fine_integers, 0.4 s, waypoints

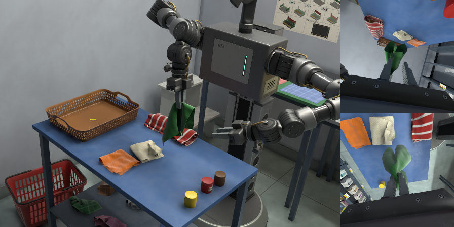R 530 48 268, 0 14 -99, -100 -3 -1, 10. L 502 222 205, 17 -91 -38, 98 21 -6, 28. Base. Camera 1591 918 947, -67 -58 -47, -68 73 7
52959,4764,26817,-21798,21130,1444,989,50184,22191,20458,12827,16496,-9295,2791,0,0,0

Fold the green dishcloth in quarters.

52963,4732,26824,-21800,21130,1446,593,49888,21618,20350,12922,15289,-9330,2791,-4,1,3
